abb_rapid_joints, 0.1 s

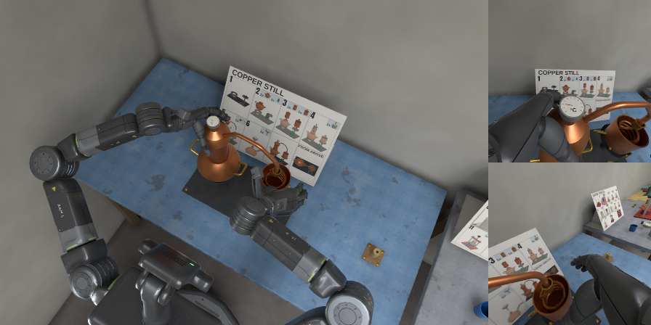R joints 145 31 -97 113 76 -95 154, 561 -91 260, 53 37 -76, 48 -87 -8, 96, tips 15 -17 120, 22 110 122, 4 112 123, -13 112 119, -28 109 99. L joints 138 51 -94 96 -78 59 -107, 602 138 293, 3 -68 -74, -99 -13 8, 96, tips 15 20 119, 21 -113 120, 4 -114 121, -12 -115 117, -28 -111 98. Torso joints 106. Base. Camera 146 -206 1294, 38 21 -90, 49 -87 0
T_ROB_R: MoveAbsJ [145.3,30.6,-97.4,113.0,76.3,-95.4,154.2], vmax, fine, tool0;
T_ROB_R: g_MoveTo 96.0;
T_ROB_R: Set_thumb [14.8,-17.0,119.9];
T_ROB_R: Set_index [21.5,110.4,121.9];
T_ROB_R: Set_middle [4.1,111.7,122.5];
T_ROB_R: Set_ring [-12.5,112.0,118.6];
T_ROB_R: Set_little [-28.5,109.0,99.2];
T_ROB_L: MoveAbsJ [138.3,51.1,-93.7,96.2,-78.1,58.7,-106.6], vmax, fine, tool0;
T_ROB_L: g_MoveTo 96.0;
T_ROB_L: Set_thumb [15.1,19.7,119.2];
T_ROB_L: Set_index [20.7,-113.1,120.1];
T_ROB_L: Set_middle [4.0,-114.2,120.9];
T_ROB_L: Set_ring [-12.2,-114.8,117.1];
T_ROB_L: Set_little [-28.3,-110.7,97.8];
Set_torso [106.2];
Set_base [0.0,0.0,0.0];

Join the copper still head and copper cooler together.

T_ROB_R: Set_thumb [14.9,-17.1,119.9];
T_ROB_R: Set_index [21.6,110.3,122.0];
T_ROB_R: Set_middle [4.1,111.9,122.5];
T_ROB_R: Set_ring [-12.6,111.8,118.7];
T_ROB_L: MoveAbsJ [138.2,51.2,-93.7,96.5,-78.2,58.5,-106.5], vmax, fine, tool0;
T_ROB_L: Set_thumb [15.1,6.7,124.2];
T_ROB_L: Set_index [20.7,-101.1,125.0];
T_ROB_L: Set_middle [4.0,-102.2,124.9];
T_ROB_L: Set_ring [-12.2,-102.8,122.1];
T_ROB_L: Set_little [-28.3,-100.7,103.8];
Set_base [0.0,-0.1,0.0];
